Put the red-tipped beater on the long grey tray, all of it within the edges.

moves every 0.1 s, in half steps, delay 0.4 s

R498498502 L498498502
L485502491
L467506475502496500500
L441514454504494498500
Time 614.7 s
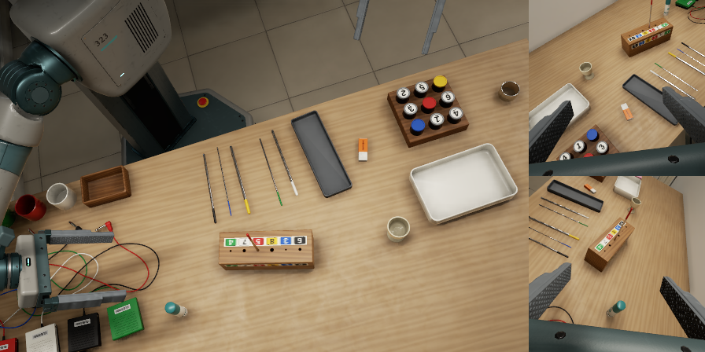C567 R397726296577562516539475412128e293748304 L536716403474567430406500535128e518721508

L419518438506492497500
L406524427508490497500
L401526422508490497497
L401526420508490497500
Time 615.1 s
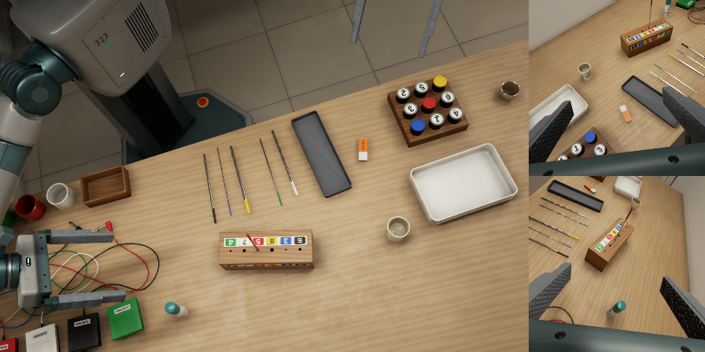C567 R397726296577562516539475411128e293748304 L533717400474567431406499534128e518721508

L401526420506490497493
L401526420506490497500
L403526420506490499490
L405528417506492499500
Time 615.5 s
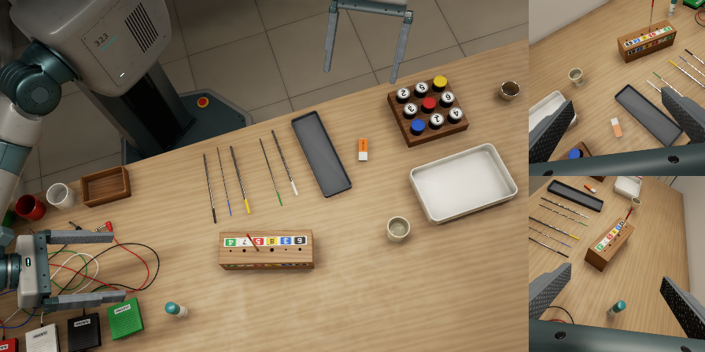C567 R397726296577562516539475411128e293748304 L517721387480571433404500528125e519722502

L405528417506492499491
L407530417504492498500
L409530415504490500494
L411532415504490500500
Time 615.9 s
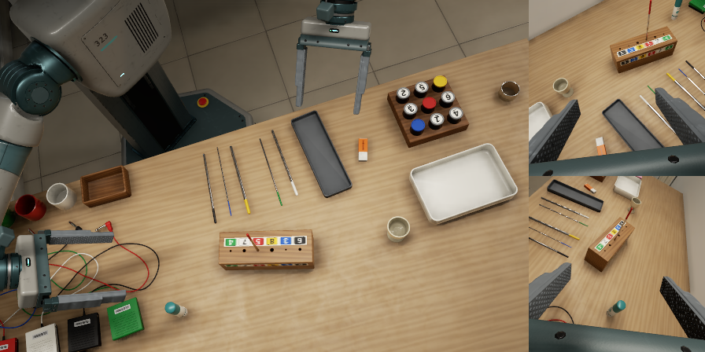C567 R397726296577562516539475411128e293748304 L502726374485574434403500523108e519722490

L413534413504492500497
L414536410502492498500
L418538408502492500500
L424540405502492500500
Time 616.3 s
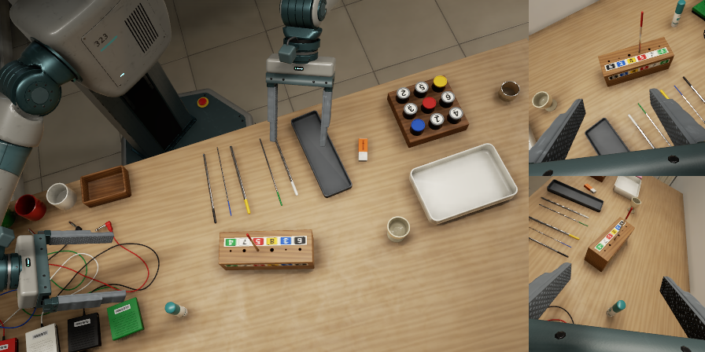C567 R397726296577562516539475411128e293748304 L484732357489577437401500517093e518722472

L432544403
L447544411500496498500
L464538427
L481526452498498500500
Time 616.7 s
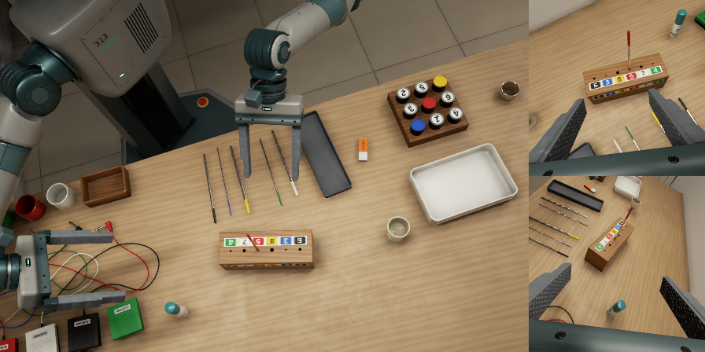C567 R397726296577562516539475411128e293748304 L470739341493578438401500512090e513722452

L494512477498498500500
hold
hold
hold
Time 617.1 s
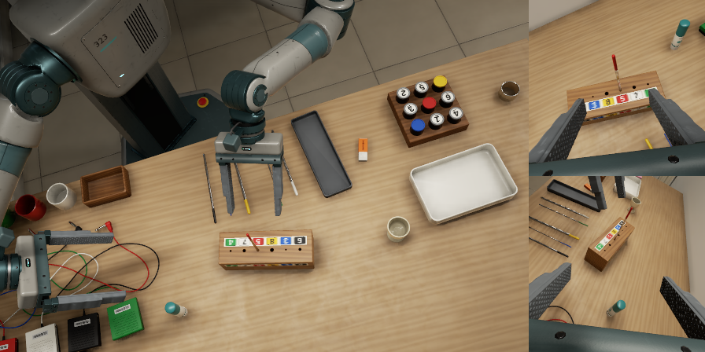C567 R397726296577562516539475411128e293748304 L461746327494579439400500509090e505725436

hold
hold
L501496506
hold
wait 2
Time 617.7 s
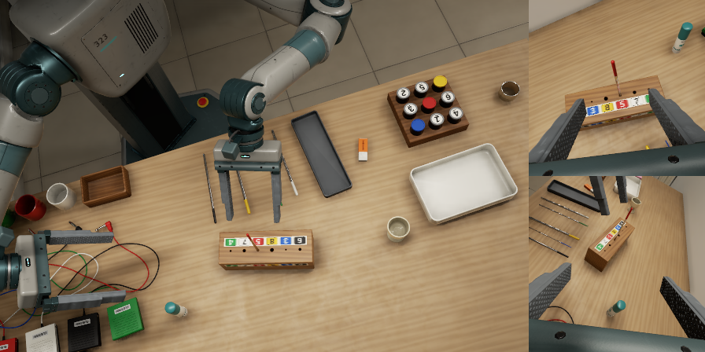C567 R397726296577562516539475411128e293748304 L460747323495579438400500509090e503726433

L498498500500500500470
L495506488
L493516473500500500460
L491526457500500500475
L491528451498500500479
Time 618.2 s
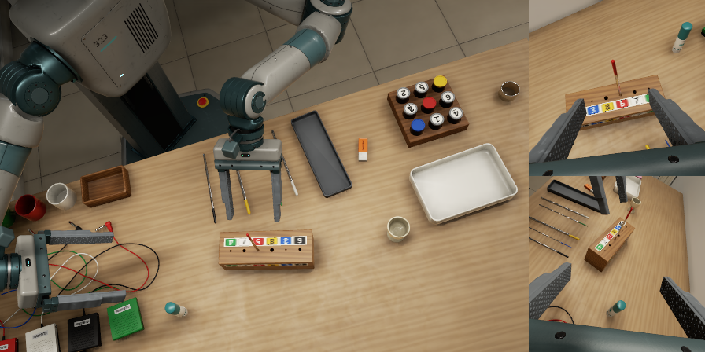C567 R397726296577562516539475411128e293748304 L460747324495578438400500509090e504726434

L492524459
L495516472
L499508486
hold
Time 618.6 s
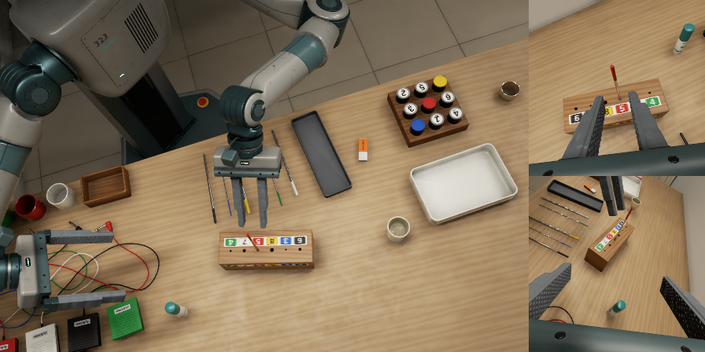C567 R397726296577562516539475411128e293748304 L460750319495579439400500509035e502727431

L500498500500500500500
L500498502500500500480
hold
hold
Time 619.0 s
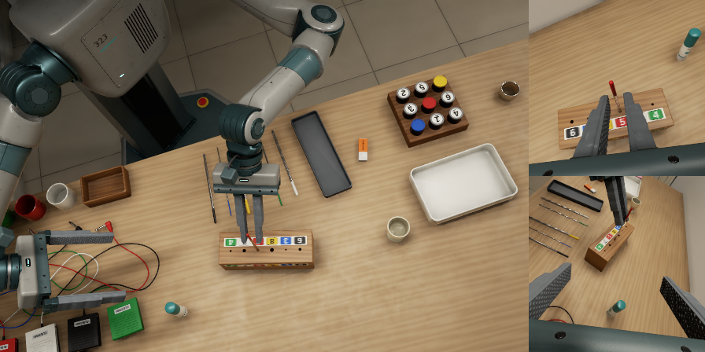C567 R397726296577562516539475411128e293748304 L459754313495578438400500509020e499728427

hold
hold
hold
L498482502
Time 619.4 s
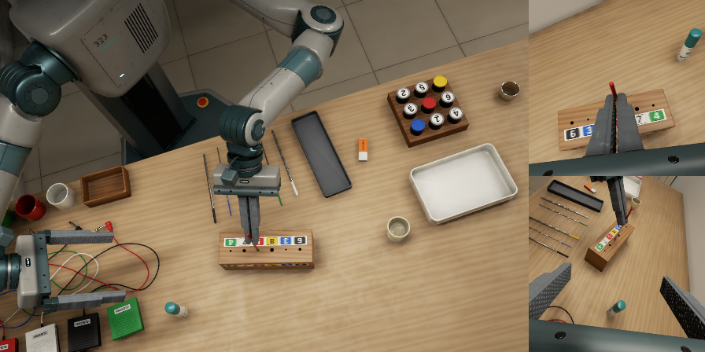C567 R397726296577562516539475411128e293748304 L459754313495578438400500509003e498728427

L498462502
L498434502
L500414502
L500406504
L500410504
L498438504
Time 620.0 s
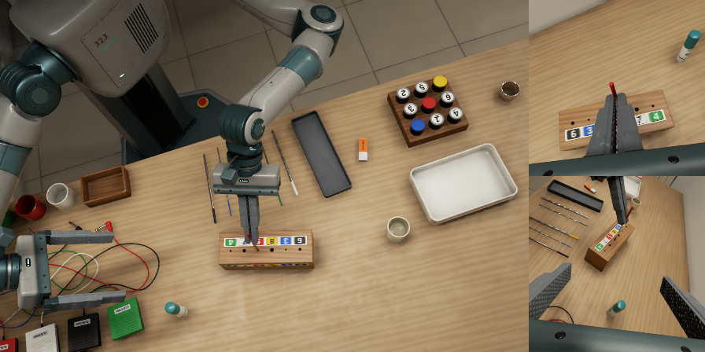C567 R397726296577562516539475411128e293748304 L459753313495578438400500509003e498727426

L498468502
L500490502
hold
hold
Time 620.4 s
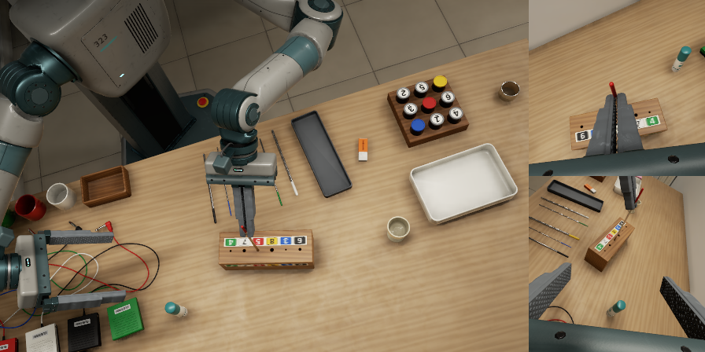C567 R397726296577562516539475411128e293748304 L459739313495578438400500509003e498717424

L503498510499508492500
L506498517498518482500
L511498527497526474500
L513496533497532470500
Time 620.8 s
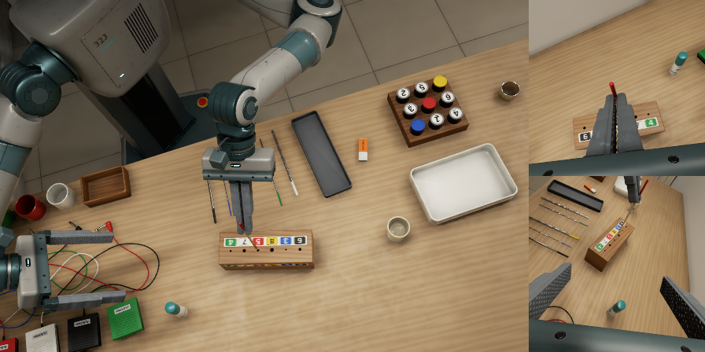C567 R397726296577562516539475411128e293748304 L459733313495578438400500509003e498715424

L514496537499534468500
L516498539499534468500
L516502543499534468500
L519502544499534468500
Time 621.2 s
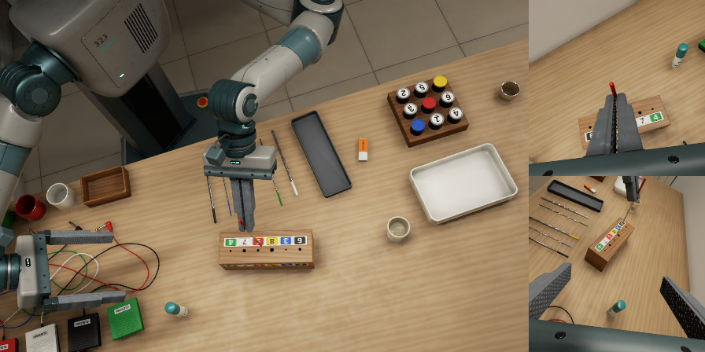C567 R397726296577562516539475411128e293748304 L460733315496578438402508517003e499714426

L517502547499534468500
L519502546499534468500
L519504548501532468500
L521504548501532468500
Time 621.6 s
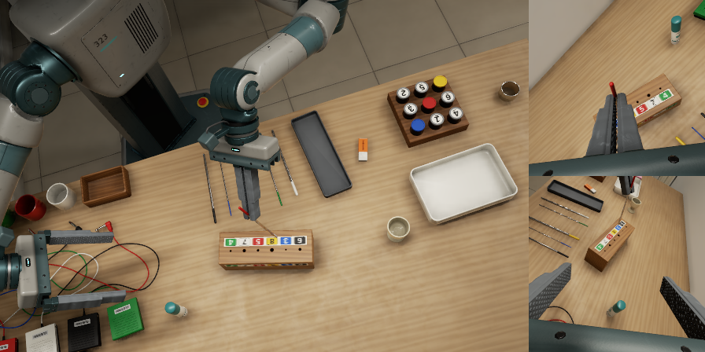C567 R397726296577562516539475411128e293748304 L463733321499578437411527536003e503712431

L521506550500532466500
L519508550500534466500
L521510552500534466500
L522510554501534468500
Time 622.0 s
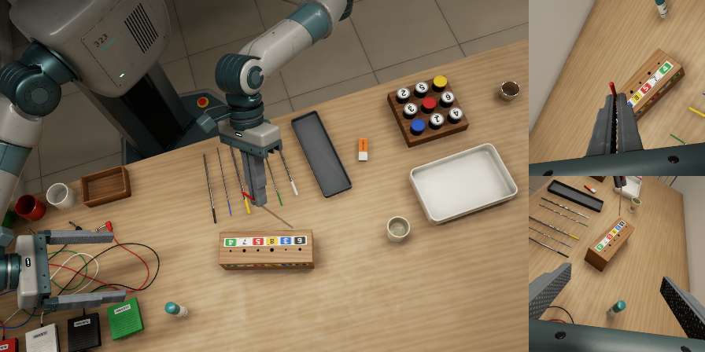C567 R397726296577562516539475411128e293748304 L466734328501577437427544552003e507711439

L522512554501534468500
L522514554501532468500
L524514554500532466500
L524516554502532466500
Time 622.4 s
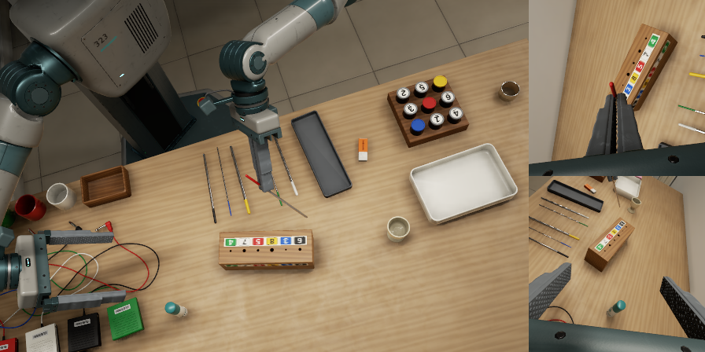C567 R397726296577562516539475411128e293748304 L469736337505577436449557565003e511710447

L524518556502532466500
L522520556502532466500
L522520556502532466500
L522522554502532466500
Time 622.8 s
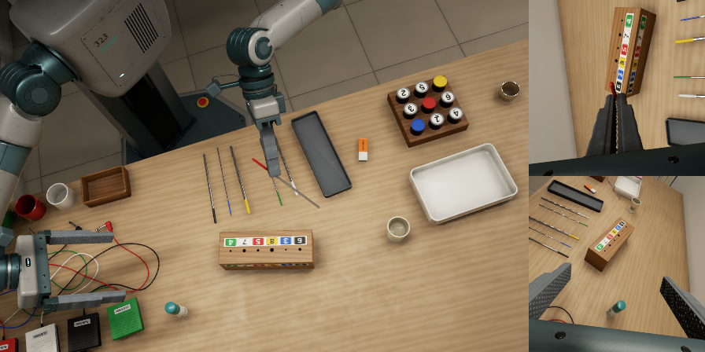C567 R397726296577562516539475411128e293748304 L473738346507576435475564572003e515710457

L524526554502530466500
L524528554502530466500e508500561
L522530554504530465500
L521530552504532465500
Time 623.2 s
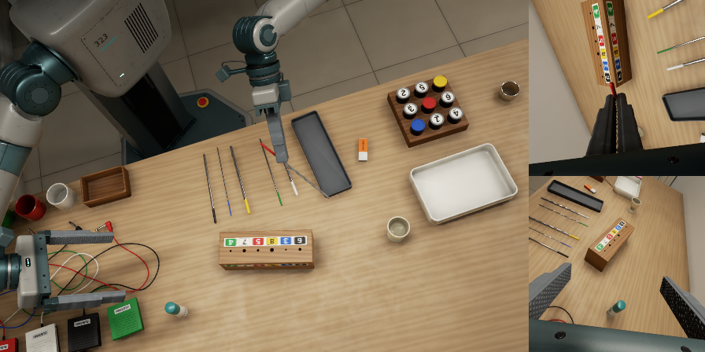C567 R397726296577562516539475411128e293748304 L477742355511575434504566575003e518710467

L521532550504530465500
L521534550504530465500
L521536548504530465500
L519538548506530463500
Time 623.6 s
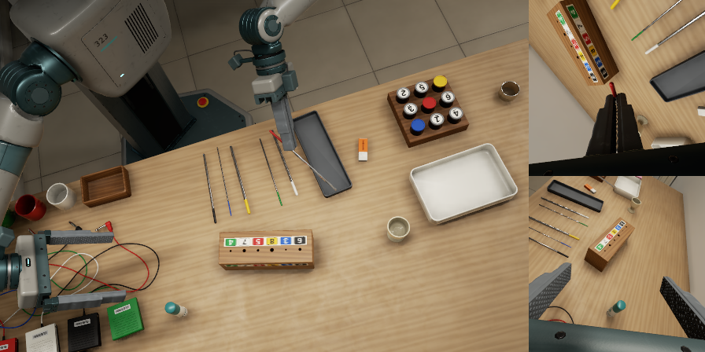C567 R397726296577562516539475411128e293748304 L482747364514573433531561573003e519710478

L519540546506528463500
L519544544506528463500
L518544542504528463500
L516548541506528463500
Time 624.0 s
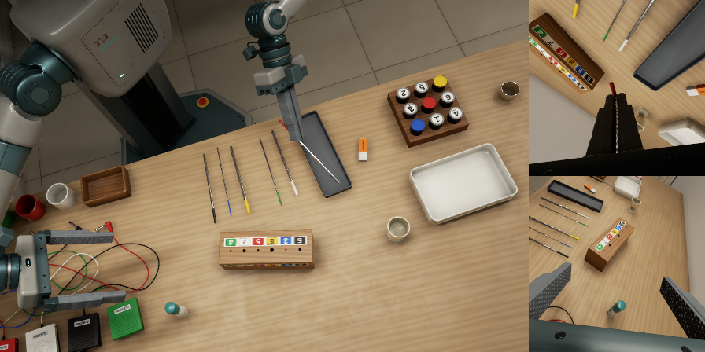C567 R397726296577562516539475411128e293748304 L485753372517572432556549566003e520712489

L516550539506528463500
L516552537506528463500
L515554533506528463500e494522539
L513558531506526465500e493524533
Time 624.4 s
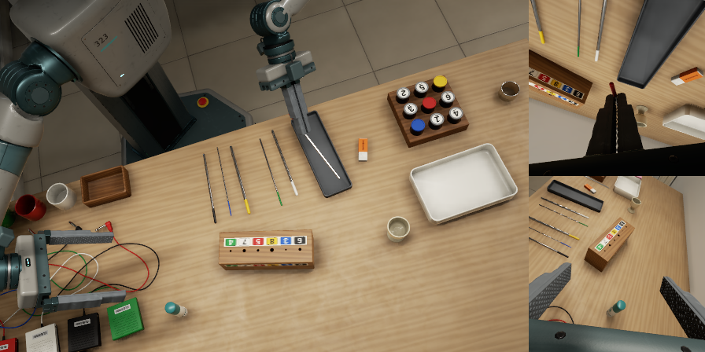C567 R397726296577562516539475411128e293748304 L489761379521570432576532556003e519715497

L508560521505518475500e496530523
L503562514e495538509
L501544506502502496500e498528502
hold
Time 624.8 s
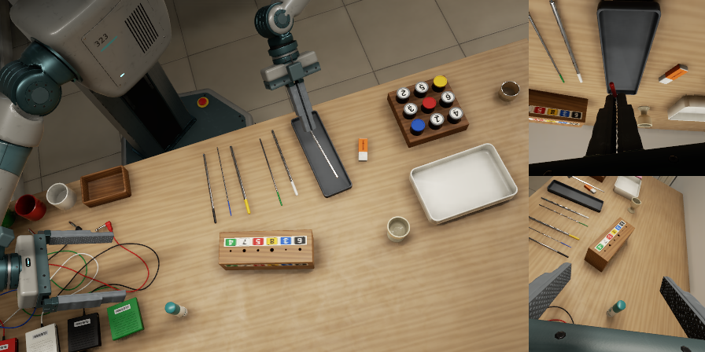C567 R397726296577562516539475411128e293748304 L492770385524568430590511543003e518719505

L498504502
hold
hold
L502518502
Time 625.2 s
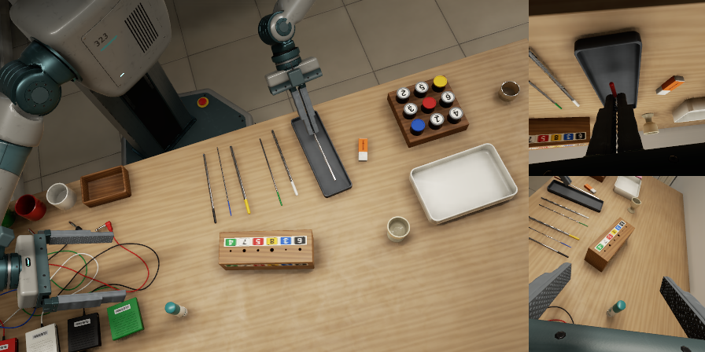C567 R397726296577562516539475411128e293748304 L493780388526567430594500535003e518724508

L502536500498502500500
L502544500
L502534502
L500518502
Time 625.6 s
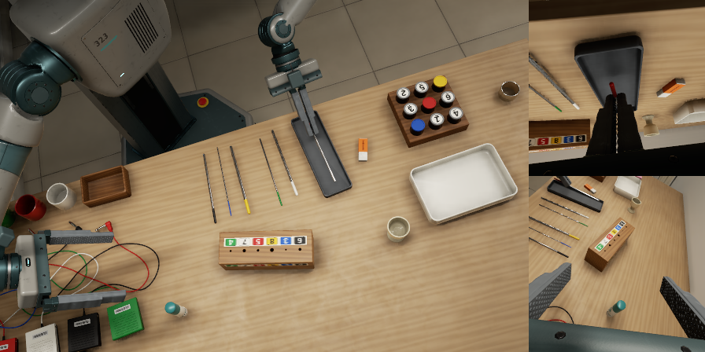C567 R397726296577562516539475411128e293748304 L493781388526567430594500535003e518725507

hold
hold
hold
L500498502500500500517
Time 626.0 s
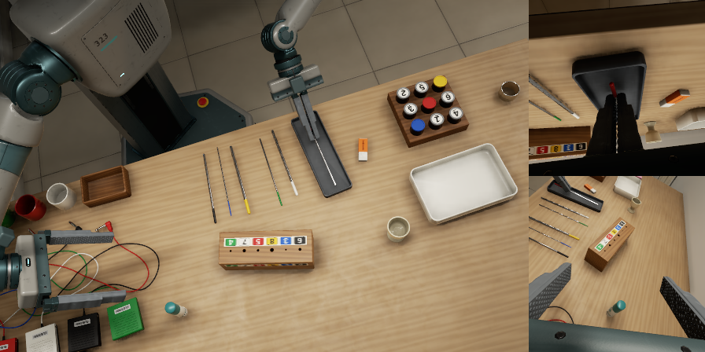C567 R397726296577562516539475411128e293748304 L493787387526566430594500535003e517729508

hold
hold
hold
L500496502
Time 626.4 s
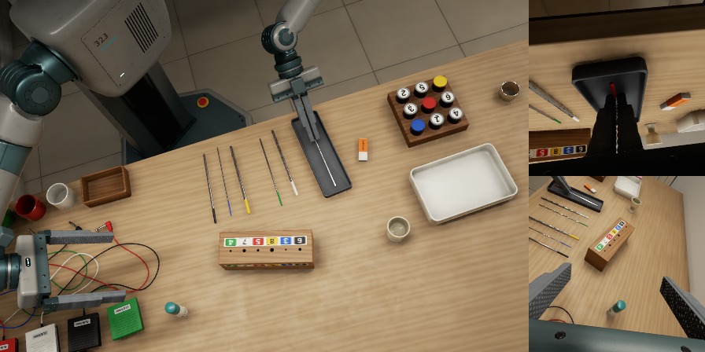C567 R397726296577562516539475411128e293748304 L493788387526566430594500535003e517730508

L498480504
L499458506500500500513
L495426511
L494402517500500498540e505432508
L492388521500500498540e503420512
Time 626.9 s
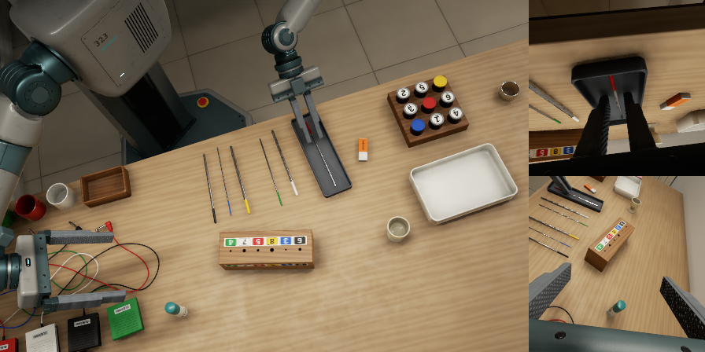C567 R397726296577562516539475411128e293748304 L493788387526566430594500535020e517730508

L492388523500500500540
L492400521500500500540
L494418517500500500525
L495448511
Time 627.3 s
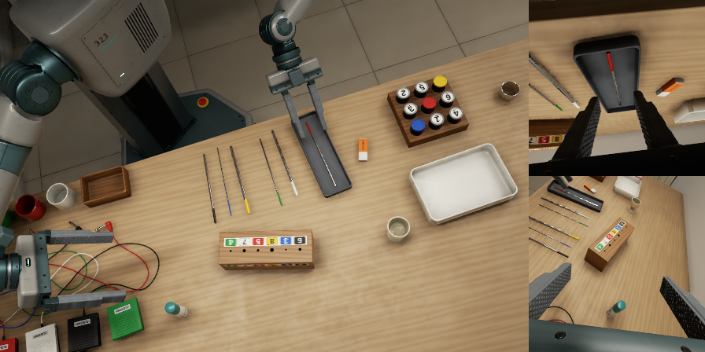C567 R397726296577562516539475411128e293748304 L493778389526566430594500535063e517723509

L499474506
hold
hold
hold
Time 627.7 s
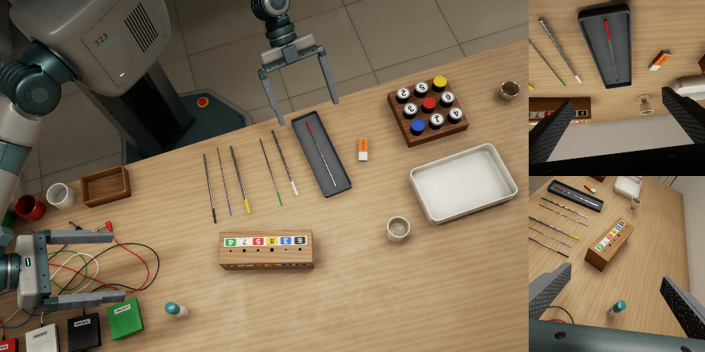C567 R397726296577562516539475411128e293748304 L491760392526566430594500535128e517711512

hold
hold
hold
hold
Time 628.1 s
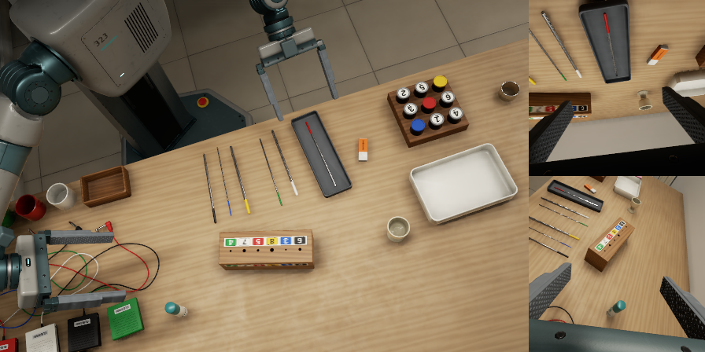C567 R397726296577562516539475411128e293748304 L491757393526566430594500535128e517709513

hold
hold
hold
hold
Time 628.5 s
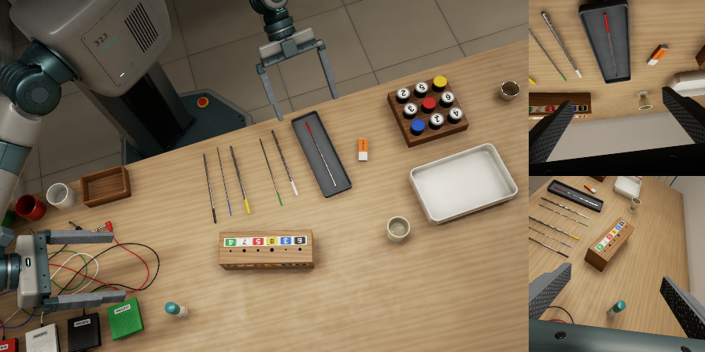C567 R397726296577562516539475411128e293748304 L491757393526566430594500535128e517709513

hold
